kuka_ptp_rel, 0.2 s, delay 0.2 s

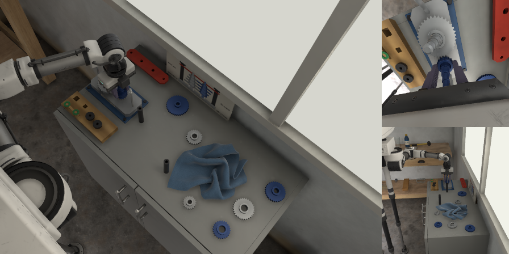R joints -88 85 94 110 -84 -87 71, 638 247 72, 1 0 -100, 100 -7 1, 35. Torso joints 663. Base. Camera 292 -294 1081, 37 25 -90, 67 -73 7

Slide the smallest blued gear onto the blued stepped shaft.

PTP_REL {A1 0.09, A2 0.34, A3 0.89, A4 -0.17, A5 -0.03, A6 0.96, A7 0.00}
GRIP(0.0)
SET_torso({t1 0.9})
